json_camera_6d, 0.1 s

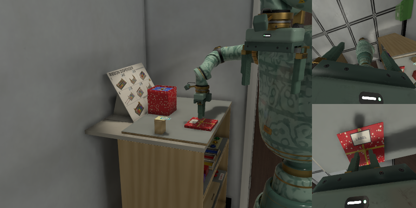R 226 55 1361, 2 96 29, 45 -27 85, 28. L 255 -45 615, 2 96 27, -60 -21 77, 110. Base. Camera 502, -3 -96 -28
{"right": {"position": [0.226, 0.055, 1.361], "rotation": [-0.895, -0.107, 0.433, 0.446, -0.265, 0.855], "gripper": 0.028}, "left": {"position": [0.255, -0.045, 0.615], "rotation": [-0.798, 0.181, -0.575, -0.602, -0.206, 0.771], "gripper": 0.110}, "base": [0.000, 0.000, 0.000]}

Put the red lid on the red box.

{"right": {"position": [0.227, 0.067, 1.364], "rotation": [-0.895, -0.107, 0.433, 0.446, -0.265, 0.855], "gripper": 0.028}, "left": {"position": [0.255, -0.045, 0.616], "rotation": [-0.798, 0.181, -0.575, -0.602, -0.206, 0.771], "gripper": 0.110}, "base": [0.000, 0.000, 0.000]}
